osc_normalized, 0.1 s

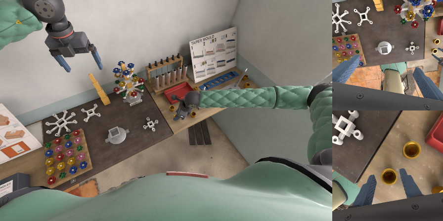R 562 -125 60, 13 32 -94, 92 -40 0, 49. L 588 252 464, 0 0 -100, 0 -100 0, 110. Base. Camera 132 -7 838, 52 -6 -85, -12 -99 0

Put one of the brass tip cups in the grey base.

[0.003, 0.000, -0.042, 0.000, 0.000, 0.000, 0.11, 0.000, 0.000, 0.000, 0.000, 0.000, 0.000, -1.00, 0.000, 0.000, 0.000]
